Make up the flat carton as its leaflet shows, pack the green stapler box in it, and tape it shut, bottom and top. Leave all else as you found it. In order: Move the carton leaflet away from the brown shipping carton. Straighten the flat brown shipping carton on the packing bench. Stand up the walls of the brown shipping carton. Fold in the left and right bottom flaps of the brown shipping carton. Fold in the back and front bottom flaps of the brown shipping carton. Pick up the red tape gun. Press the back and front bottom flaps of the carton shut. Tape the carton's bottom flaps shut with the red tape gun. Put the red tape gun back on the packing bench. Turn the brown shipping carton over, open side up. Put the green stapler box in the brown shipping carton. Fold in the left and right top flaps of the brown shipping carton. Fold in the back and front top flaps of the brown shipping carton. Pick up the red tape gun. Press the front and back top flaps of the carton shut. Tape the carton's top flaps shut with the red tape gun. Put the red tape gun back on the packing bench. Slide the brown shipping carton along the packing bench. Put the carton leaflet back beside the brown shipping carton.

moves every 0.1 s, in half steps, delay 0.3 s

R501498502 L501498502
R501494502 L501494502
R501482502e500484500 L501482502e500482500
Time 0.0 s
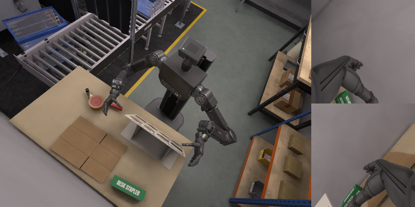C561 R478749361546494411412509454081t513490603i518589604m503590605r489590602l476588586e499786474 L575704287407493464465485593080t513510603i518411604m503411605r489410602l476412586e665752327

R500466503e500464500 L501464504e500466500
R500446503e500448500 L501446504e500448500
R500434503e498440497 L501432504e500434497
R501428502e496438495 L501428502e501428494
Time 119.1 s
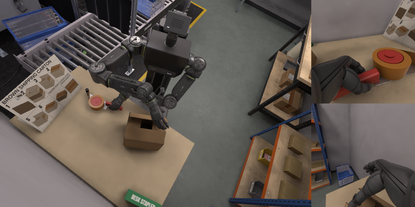C561 R552713336562578497511487401081t512489603i518590604m503589605r490590602l477587586e457702395 L468794392449584518534500594020t513481605i517448605m503448606r490449603l477447592e572756389

Lt506457476i499521490r501508497
Li498522489m501513494l500502500
hold
Ll500502499
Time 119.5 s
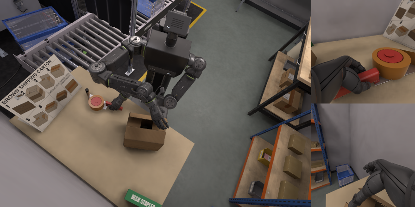C561 R552713336562578496511487401081t512489603i518590604m503589605r490590602l477587586e457702395 L468794392449584518534500594015t514477604i520449605m504448605r490449603l477448592e572756389

Ll500502499
hold
hold
L502498501500500500500
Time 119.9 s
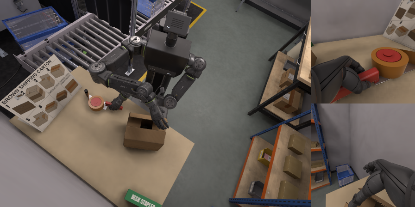C561 R552713336562578496511487401081t512489603i518590604m503589605r490590602l477587586e457702395 L468794392449584518534501594015t514477604i516449605m505449605r490450603l477450591e572756389

L504498499
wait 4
R487498507500504500500
R467498516500506500500e469494526
R431498531500510500500
R400498545500512500500
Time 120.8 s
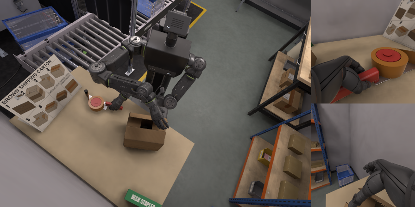C561 R552713336562578496511487401081t512489603i518590604m503589605r490590602l477587586e457702395 L468794392449584518534501594015t514477604i516449605m505449605r490450603l477450591e573756389

R373498555500516500500 L502490501t504458475m499512495r501508497l501500500
R359500563500518500500 L502480501
R349500567500520502500 L504462501
R347500567500520502500e419498651 L511446502500504500500
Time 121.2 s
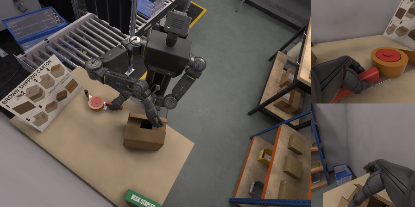C561 R540713340562578493505487401081t512489603i518590604m503589605r490590602l477587586e446702406 L468794392449584518534501594015t514477604i516449605m505449605r490450603l477450591e573756388

R346498568502520501500 L527430500498512499500t503459476i501524488l499500500
R346498568502518501500 L544416496495524495500
R346500568502518501500 L562402493489538490500t500461478i501527487e543446420
R346498568500520500500 L568384494484550485500e541406398
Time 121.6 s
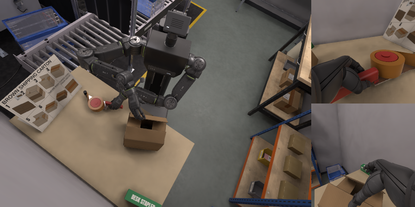C561 R516713349561578485494486401081t512489603i518590604m503589605r490590602l477587586e433702428 L469788392449584519535500594015t516475604i516447605m502449605r490452602l478450591e574754386

R346498570500520500500 L555366491477558483500t497462478i501529486r500504499l500501500e525360389
R344496570500520500500 L538356485471562480500e507330402
R342496571500520502500 L514350472465560482500e495310421
R342496569500520502500 L497350460461556483500e485312448
